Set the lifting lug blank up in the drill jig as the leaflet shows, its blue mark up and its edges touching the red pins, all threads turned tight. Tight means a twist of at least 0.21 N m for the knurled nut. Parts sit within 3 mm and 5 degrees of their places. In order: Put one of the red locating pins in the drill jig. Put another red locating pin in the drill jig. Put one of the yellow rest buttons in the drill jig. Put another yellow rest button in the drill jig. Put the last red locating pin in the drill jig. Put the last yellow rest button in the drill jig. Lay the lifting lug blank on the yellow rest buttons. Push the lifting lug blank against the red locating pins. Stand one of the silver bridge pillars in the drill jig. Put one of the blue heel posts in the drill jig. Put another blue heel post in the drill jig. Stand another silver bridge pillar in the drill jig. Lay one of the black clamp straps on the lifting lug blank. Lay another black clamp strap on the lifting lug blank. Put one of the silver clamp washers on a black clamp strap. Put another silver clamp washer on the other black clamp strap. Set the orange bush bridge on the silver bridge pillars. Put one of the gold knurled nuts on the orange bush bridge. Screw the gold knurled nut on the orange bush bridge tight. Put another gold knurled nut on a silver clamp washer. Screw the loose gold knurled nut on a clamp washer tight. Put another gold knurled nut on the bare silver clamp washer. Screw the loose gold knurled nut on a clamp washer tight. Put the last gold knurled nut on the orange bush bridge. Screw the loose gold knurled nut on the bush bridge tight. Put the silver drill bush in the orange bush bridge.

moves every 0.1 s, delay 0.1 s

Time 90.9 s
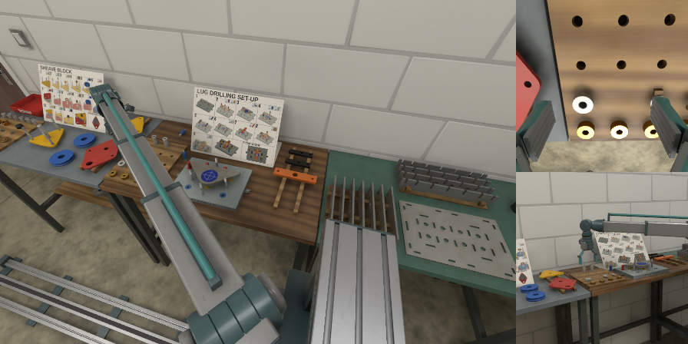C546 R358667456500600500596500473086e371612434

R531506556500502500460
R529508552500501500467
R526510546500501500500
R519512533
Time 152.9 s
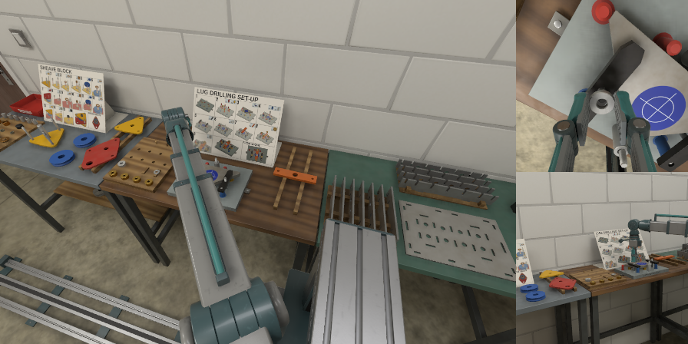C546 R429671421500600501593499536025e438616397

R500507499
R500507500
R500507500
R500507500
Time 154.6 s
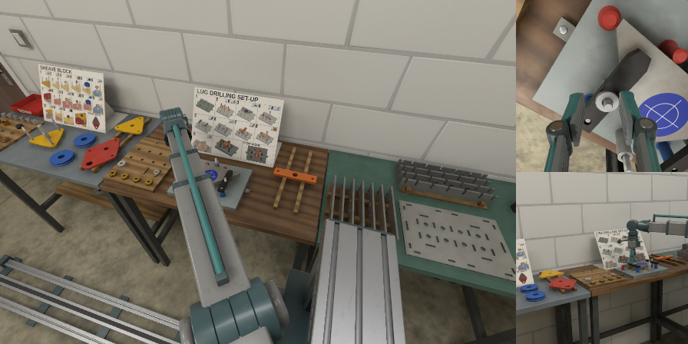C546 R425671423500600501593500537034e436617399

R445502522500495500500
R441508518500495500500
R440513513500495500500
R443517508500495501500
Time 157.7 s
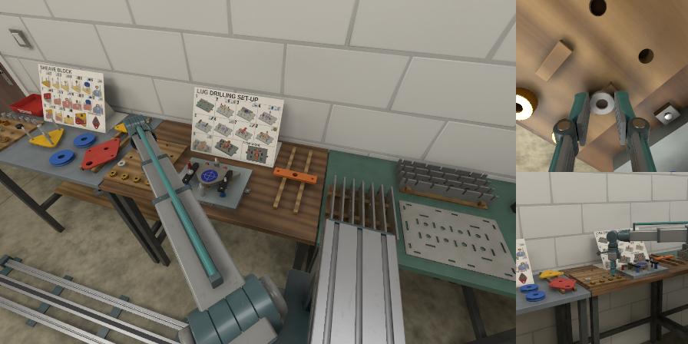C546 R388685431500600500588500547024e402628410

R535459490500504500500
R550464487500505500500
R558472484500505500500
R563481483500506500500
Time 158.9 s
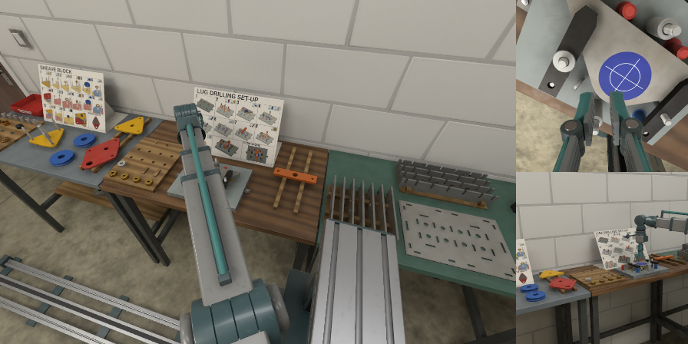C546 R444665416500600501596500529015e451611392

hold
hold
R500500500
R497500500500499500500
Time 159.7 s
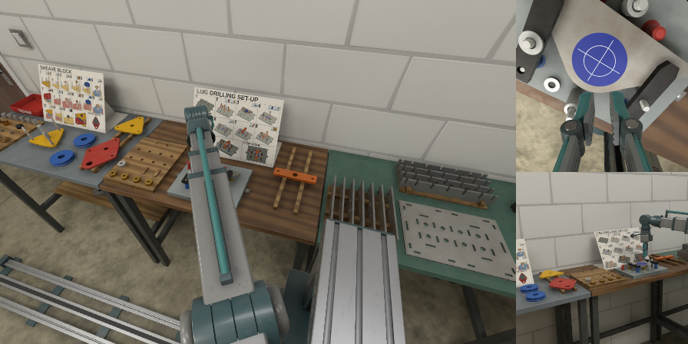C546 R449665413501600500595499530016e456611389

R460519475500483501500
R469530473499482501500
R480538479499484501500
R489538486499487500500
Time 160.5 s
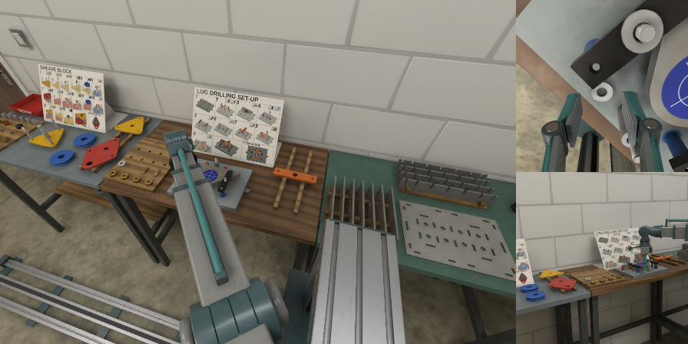C546 R433682403500600500582500558040e443625380

R500501500
hold
hold
R500505501500499499500
R500510501
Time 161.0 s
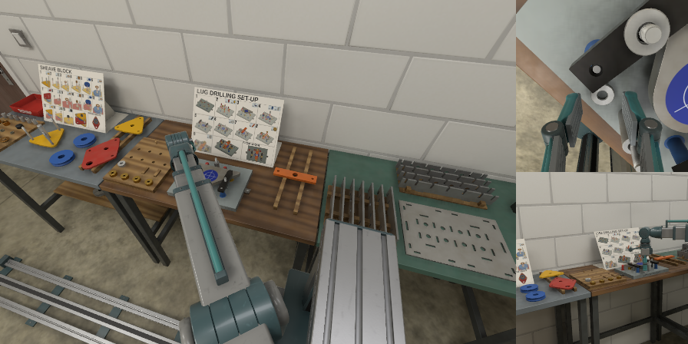C546 R433684403500600500581500558040e443627380

R500512501
R500509500
R500505500
hold
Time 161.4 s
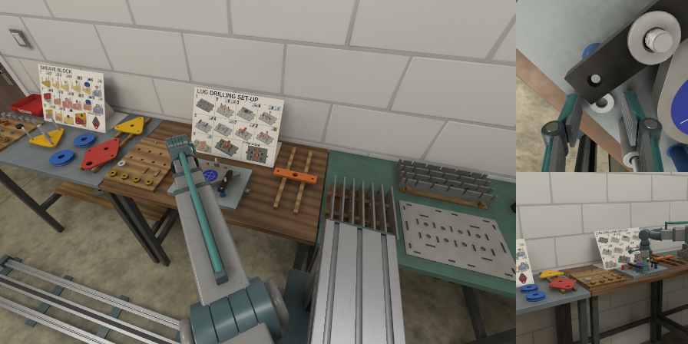C546 R433687403500600500581500559040e443629380

hold
R500500500500500500475
hold
hold
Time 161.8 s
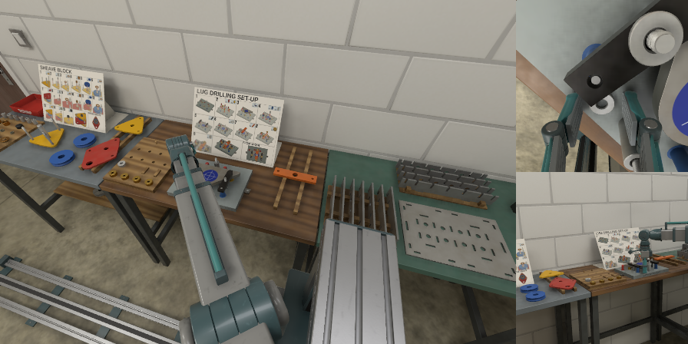C546 R433687403500600500581500559037e443630380

hold
hold
hold
hold
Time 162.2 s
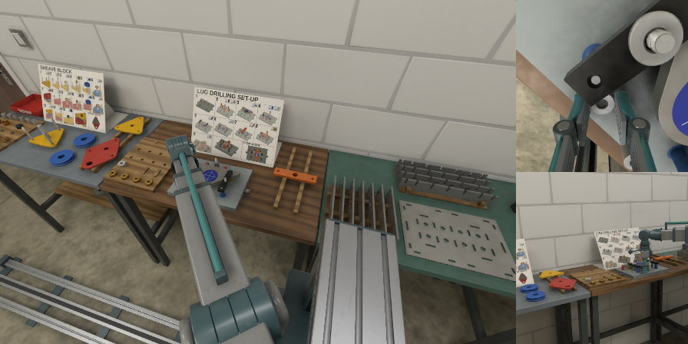C546 R433687403500600500581500559025e443629380

hold
R501489500500502500500
R503477502500504500500
R509462506500507500500
R517454510500511500500
R530456516500514500500
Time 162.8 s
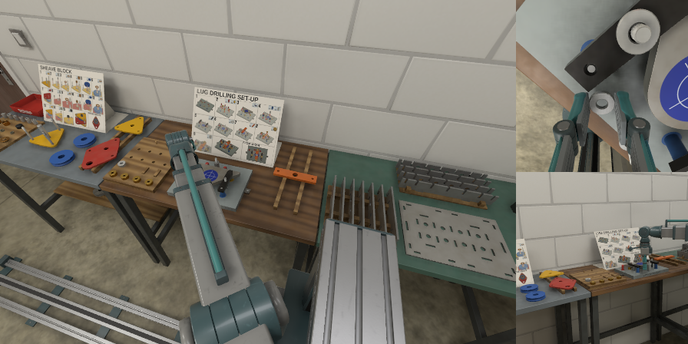C546 R434680403500600500583500556025e444624381

R541464518500516500500
R552477517500516500500
R557487513500516499500
R556498506500514499500
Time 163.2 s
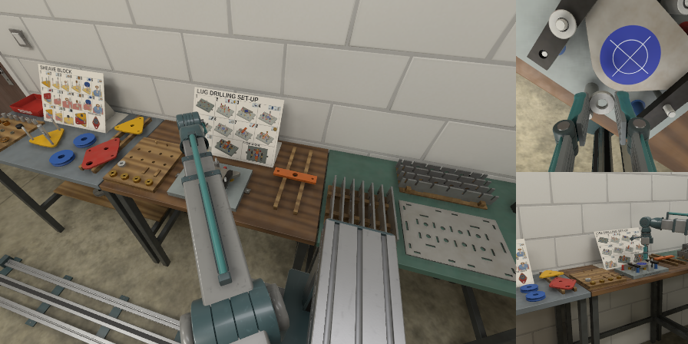C546 R447667409500600500592500540025e454613386

R549505500500512499500
R535511498500508499500
R520513498500505499500
R509510499
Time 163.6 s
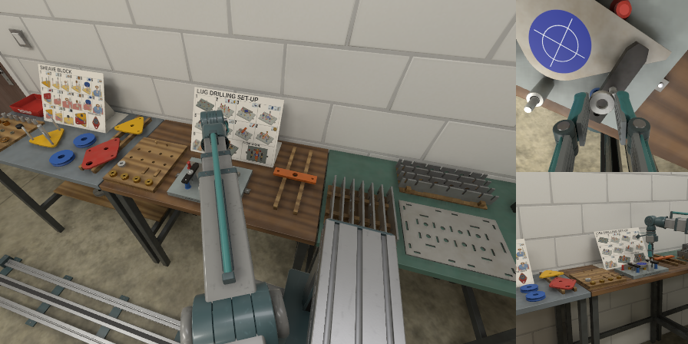C546 R465668410500600500597500525025e469615386

hold
hold
hold
hold
R500501500
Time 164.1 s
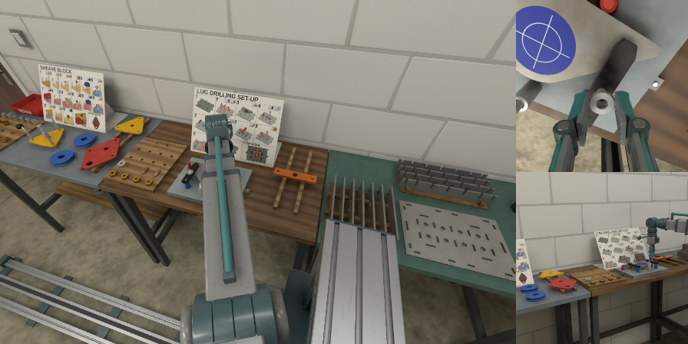C546 R466670410501600500597499524025e470616386

R500502500
R500504500
R500506500
R500507500
R500507500
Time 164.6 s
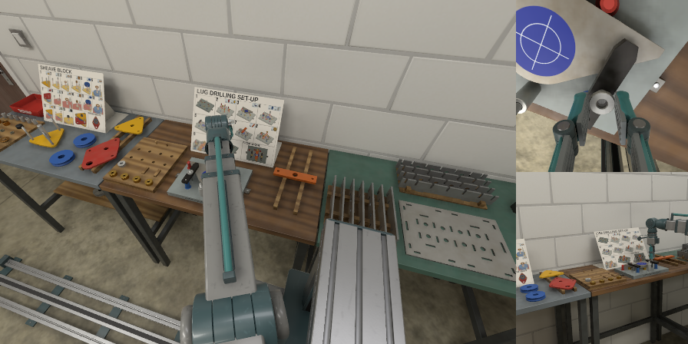C546 R466672410501600500597499524025e470617386

R500507500
R500507500
R500507500
R500506500
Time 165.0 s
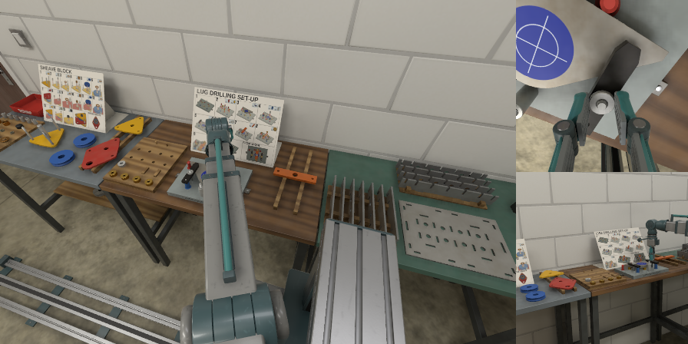C546 R466674410501600500597499524025e470619386

hold
hold
R500501500500500500510
R500501500500500500509
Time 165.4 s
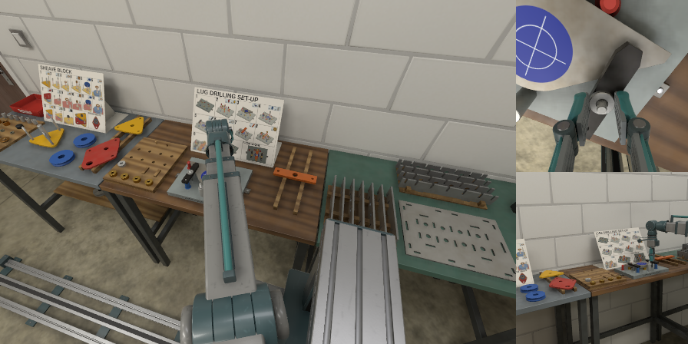C546 R466675410501600500597499524025e470620386

hold
hold
R500498500
R505490501500497500500
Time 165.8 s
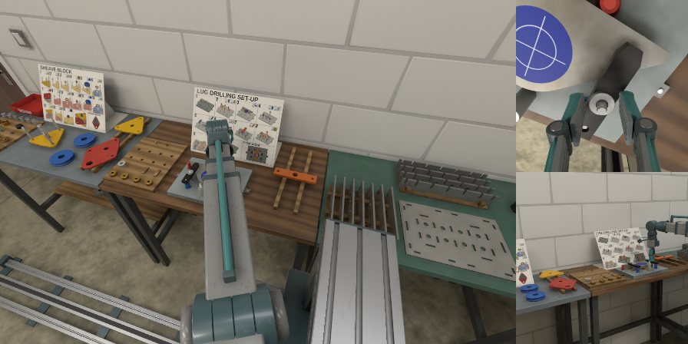C546 R466676410501600500597499524034e470620386

R514482503500494500500
R532482507500488501500
R548488510500483501500
R557496512500480500500
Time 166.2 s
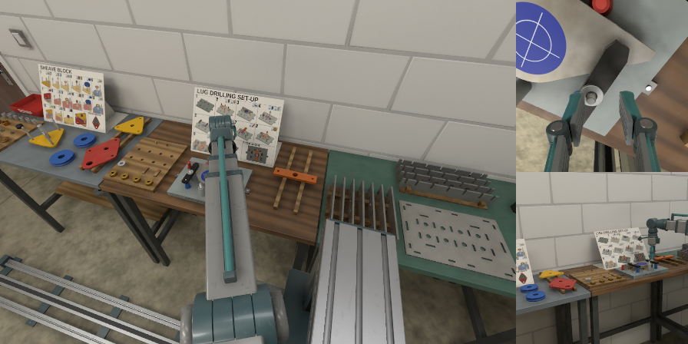C546 R473671411500600500594500533034e478616387

R558503513500478500520
R555506512500477500500
R553508512500477500500
R552508511500477499500
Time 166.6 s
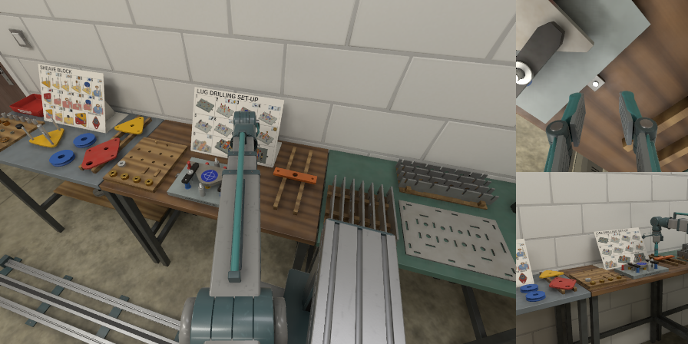C546 R490671415499600500584501553036e490616390

R552508511500477499500
R552508511500477499500
R553508512500477500500
R555509512501477500500
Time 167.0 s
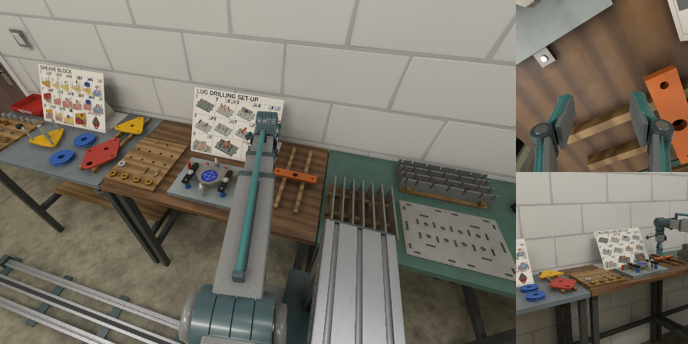C546 R508674419500600499567501575054e505618395

R557509513501477500500
R556511512500479499500
R552512511500481499500
R539514508500486499500
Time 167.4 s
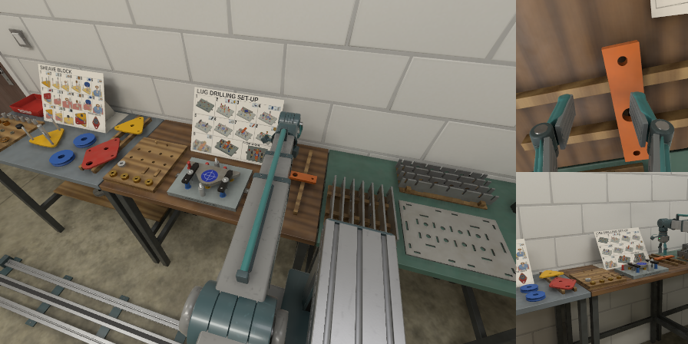C546 R528677423499600500544500590054e522621399

R525514505500491499500
R512510503
hold
hold
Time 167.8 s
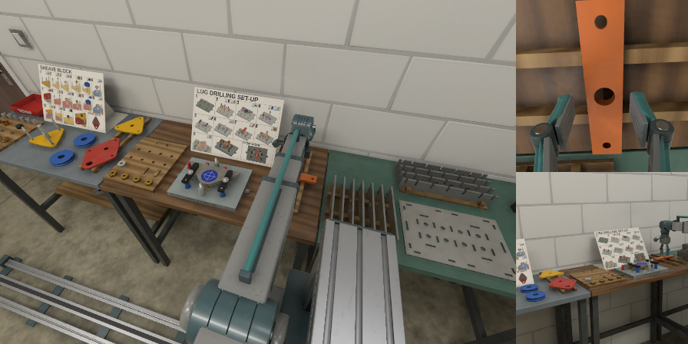C546 R538681425500600500531500595054e531625402

hold
hold
R500507500
R500514500
R500516500
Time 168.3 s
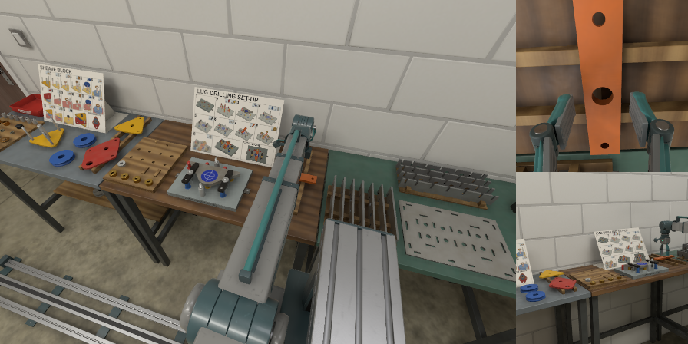C546 R539682426500600500531500595054e531626402

R500513500
R500507500
hold
hold
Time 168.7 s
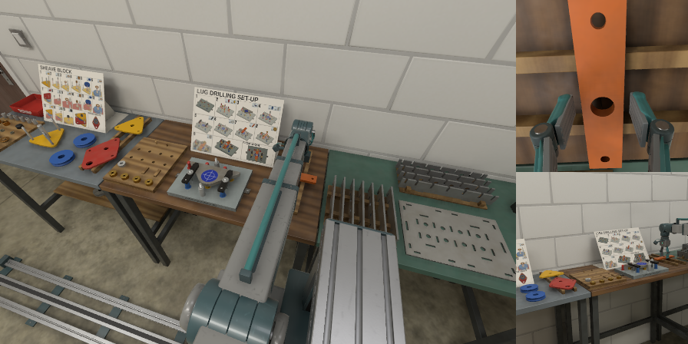C546 R539687425500600500531500595054e531630402

R500500500501500501475
hold
hold
hold
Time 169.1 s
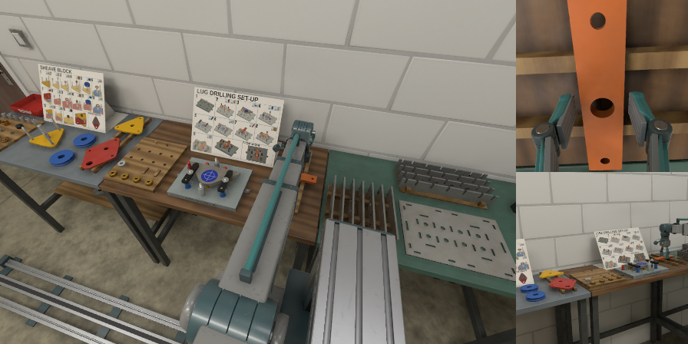C546 R539687425500600500531500595048e531630402

hold
hold
hold
hold
R494491500500503500500
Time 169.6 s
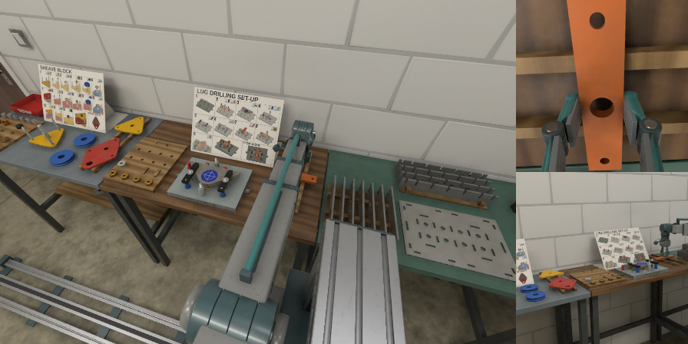C546 R539687426500600500531500595040e531630402

R485483499500506500500
R470477498500512499500
R458475496500517500500
R451480495500521500500
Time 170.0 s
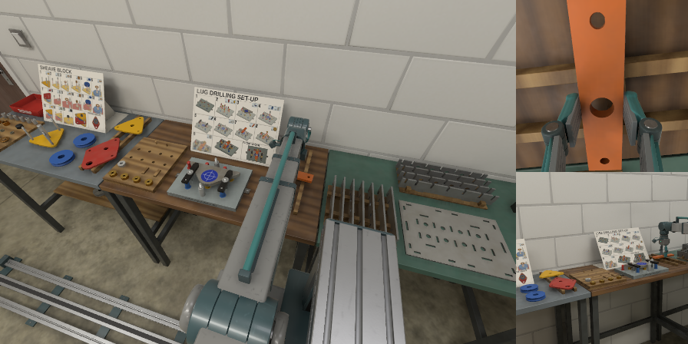C546 R532682425500600500540500592040e527626401

R451484496500522500500
R453487496500522500500
R455488496500522501500
R457489496500522501500
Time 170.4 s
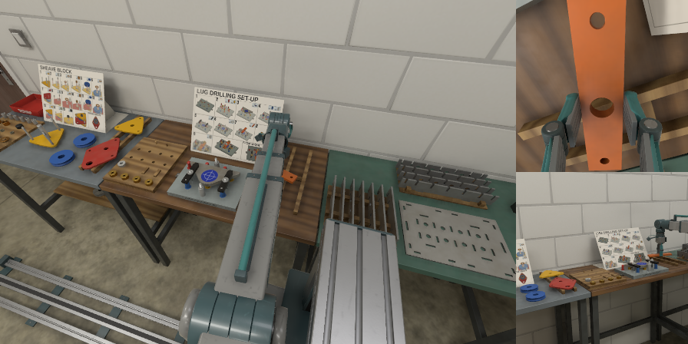C546 R516677424501600500563499578040e513622399

R459489496500522501500
R460489497500522500500
R460489497500522500500
R460489497500522500500
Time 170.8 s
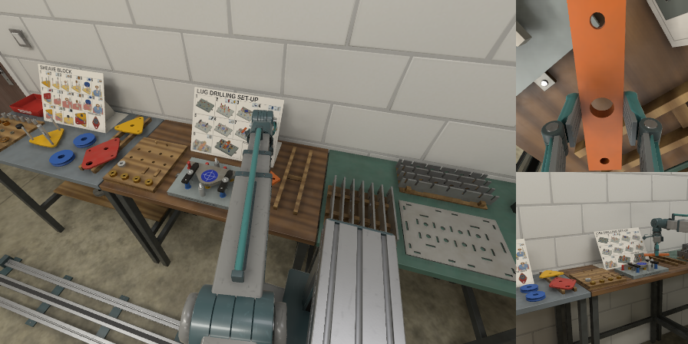C546 R501674423500600500581500558040e500619398

R460490496500522500500
R461490496500522500500
R461489496500522501500
R460489497500522501500
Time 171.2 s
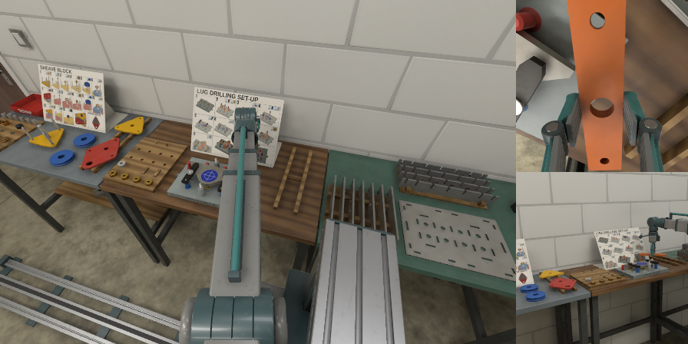C546 R487671421501600500594499534040e489616397

R459489497500522501500
R457489497500522500500
R456489496500522500500
R454489496501522500500
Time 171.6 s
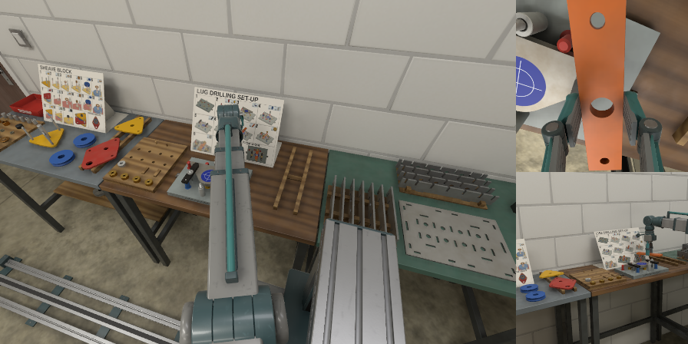C546 R473668421500600500600500508040e477614396

R452490496501522500500
R451494496500521500500
R453499496500519501500
R465506497500514501500
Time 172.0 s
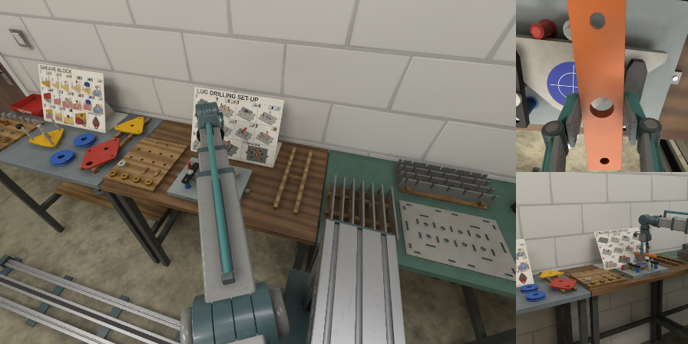C546 R456665419501600500598499482040e463611395

R478510498500509501500
R490508499
R496503499500502500500
hold
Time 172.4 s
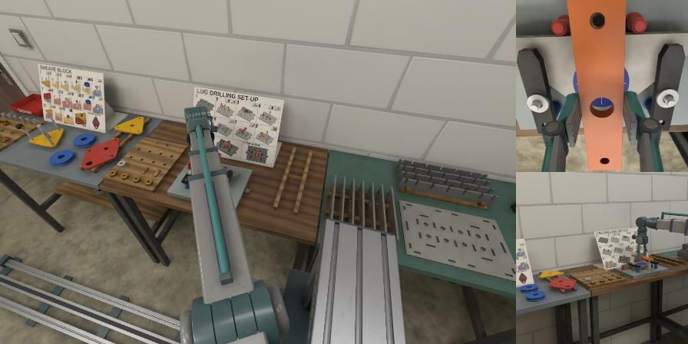C546 R448669419500600500596500471040e455614394

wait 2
R501498500
R501499500
R501501500
R501503500
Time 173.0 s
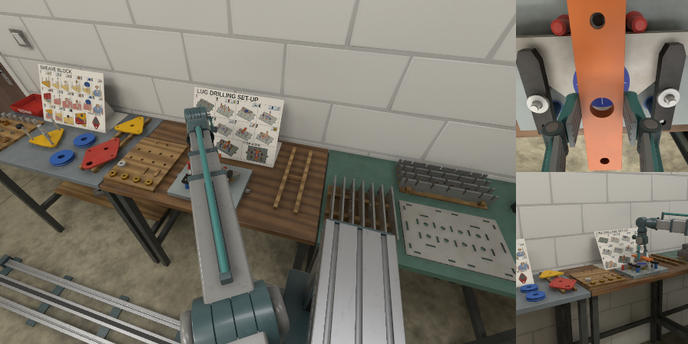C546 R449669419501600500596500471040e455614394

R501504500
R500504499
R500504499
R500505500
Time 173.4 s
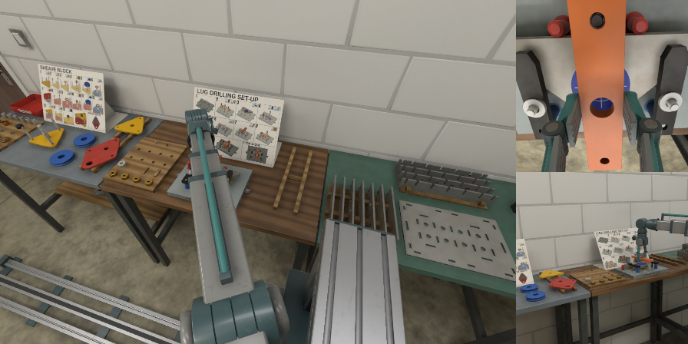C546 R449671419501600500596499471040e455616394

R500505500
R500505500
R500505500
R500505500
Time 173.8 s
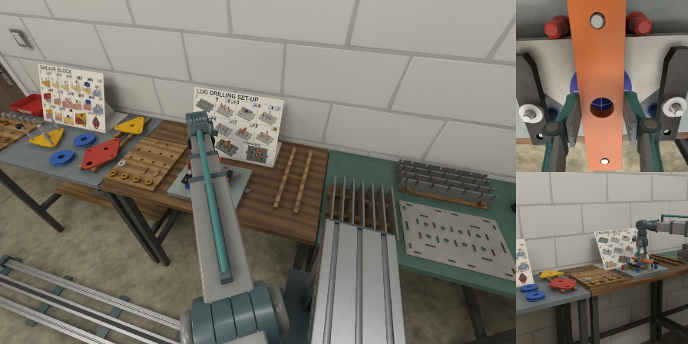C546 R449674419501600500596500471040e455618394

R500504500
R500502499
hold
hold
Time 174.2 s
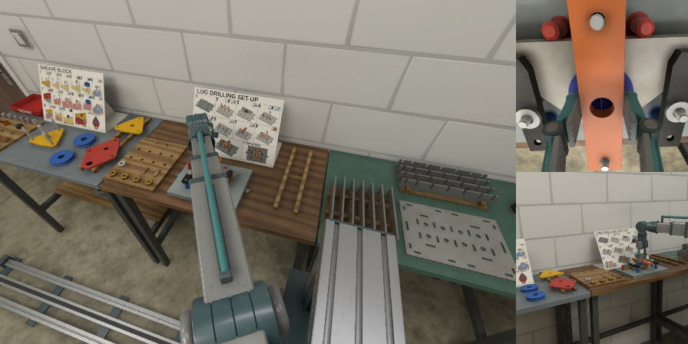C546 R449675419501600500596500471040e455620394

hold
R500500500500500500510
R500500500500500500508
hold
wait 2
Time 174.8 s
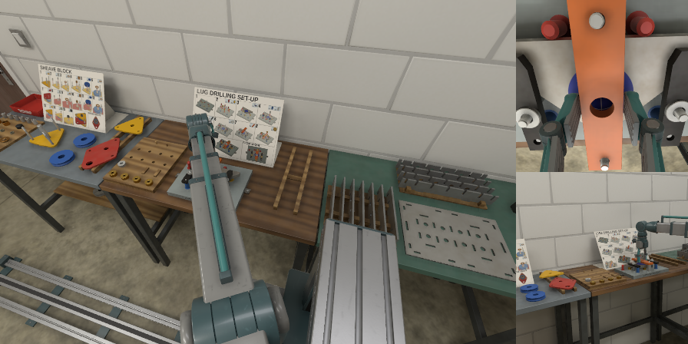C546 R449675419500600500596500471047e455620394

R499492500500499500500
R497481500500498500500
R484472502500495500500
R465471504500492500500
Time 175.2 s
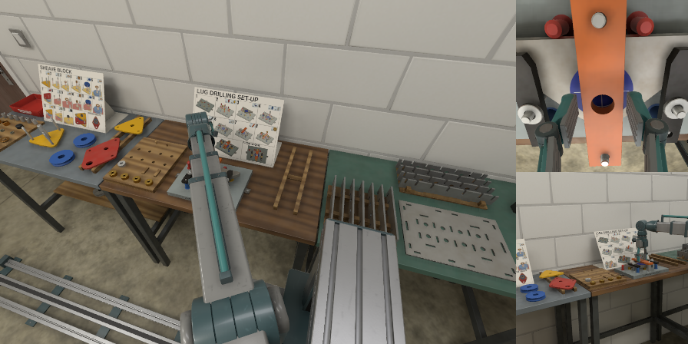C546 R448673419500600501596500472048e455618394

R447478506500489500500
R436489506500486500500
R432499507500485500500
R431505507499483500500
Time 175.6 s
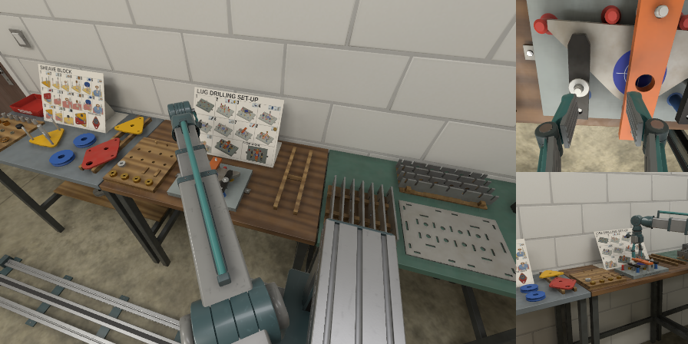C546 R433665420501600501599499483048e442611397

R430509507499482501500
R430510507500482501500
R430511506500481501500
R431511506500481501500
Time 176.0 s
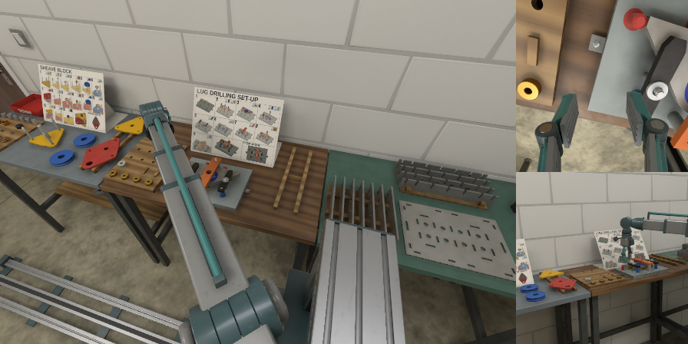C546 R409667423501600500600499504048e420613401

R431511507500481500500
R431511507500481500500
R430511507500481501500
R431511507500482501500
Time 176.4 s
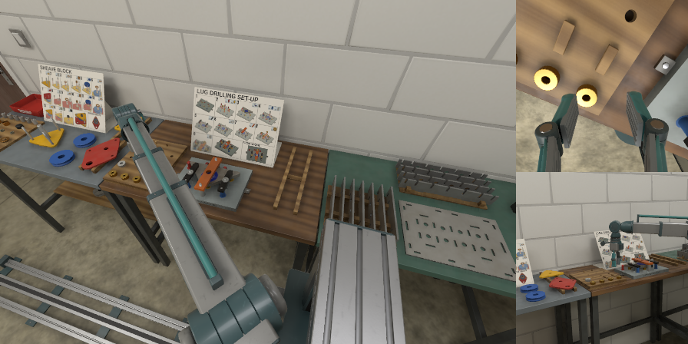C546 R382671426501600500596499530048e393617406

R431511507500483501500
R431511507500484500500
R434512506500486500500
R439513506500488501500
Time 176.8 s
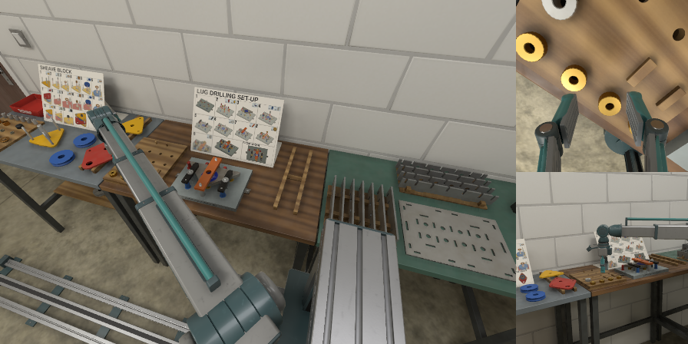C546 R361675428500600500588499547048e376619409

R453515504500491501500
R468515503500493501500
R483512502
hold
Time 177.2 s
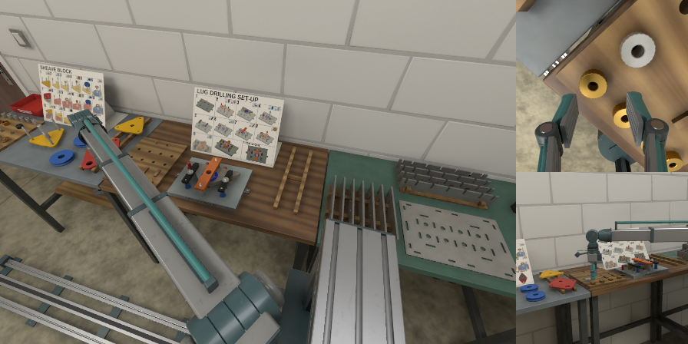C546 R343680430500600500582500557048e360623411

hold
hold
R500508498
R500515498
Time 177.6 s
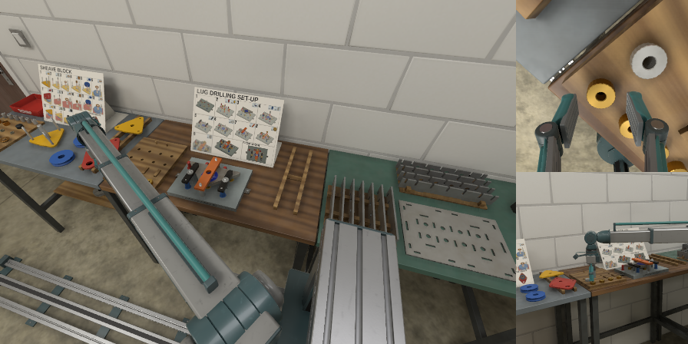C546 R341682430500600500581500558048e358625412

R500517498
R500514499
hold
hold
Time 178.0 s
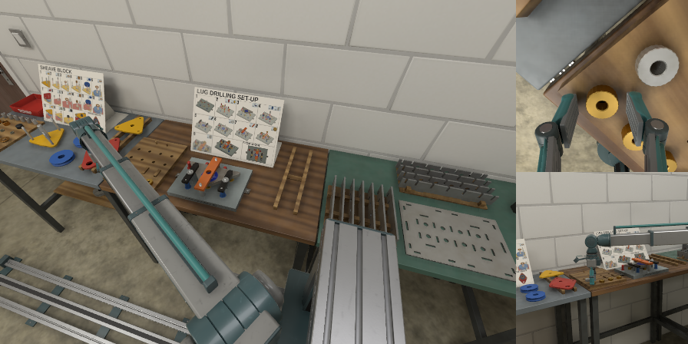C546 R341687429500600500581500558048e358629411

hold
R500500500500500500473
hold
hold
hold
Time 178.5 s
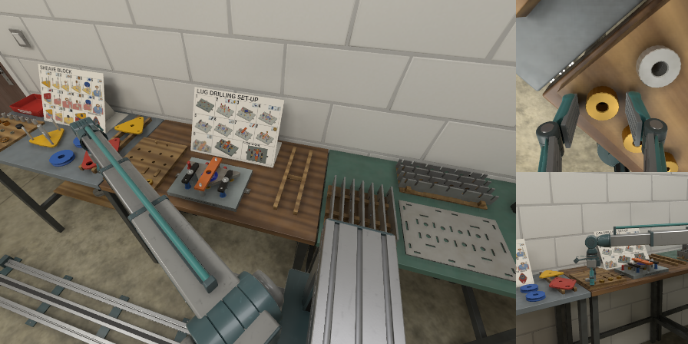C546 R341687429500600500581500558042e358630411

hold
hold
hold
hold
R506492500500499500500
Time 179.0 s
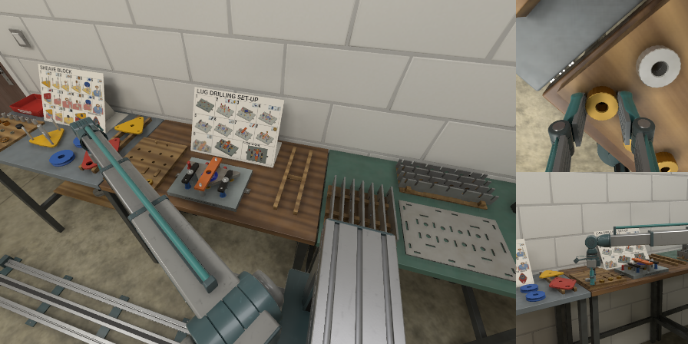C546 R341687429500600500581500558031e358630411

R515483501500497500500
R532477502500494500500
R548477503500491500500
R559481504500489500500
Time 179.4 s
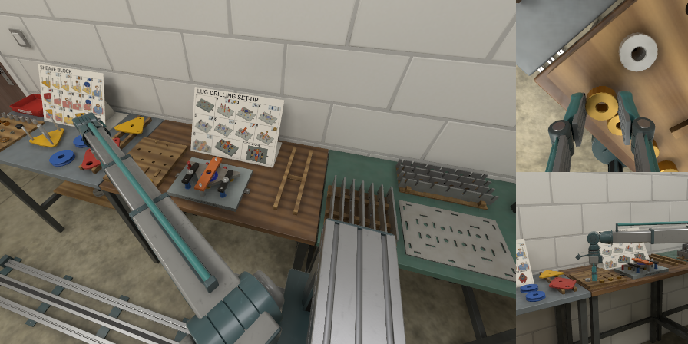C546 R348682430500600500578500562031e363626411

R563484504500487500500
R564485505500486500500
R565485504500485499500
R565486504500484499500
